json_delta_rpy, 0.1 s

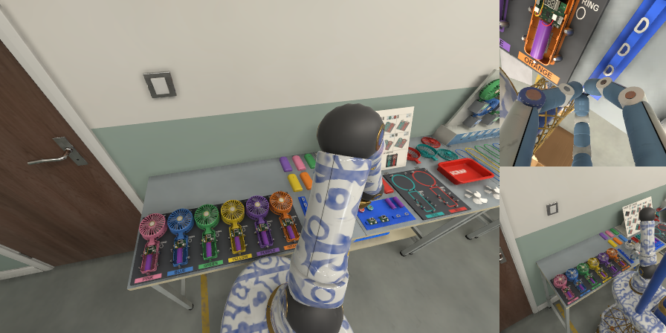R 307 -180 53, 3 38 -93, -5 -92 -38, 6, tips 0 -9 145, 11 4 146, -12 5 146. Base. Camera 41 134 730, 67 -14 -73, -20 -98 0

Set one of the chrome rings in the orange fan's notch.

{"arm": {"position": {"x": 13.8, "y": 12.4, "z": 4.5}, "rotation": {"roll": 0.0, "pitch": 0.0, "yaw": 0.9}, "grip": 0.00}}
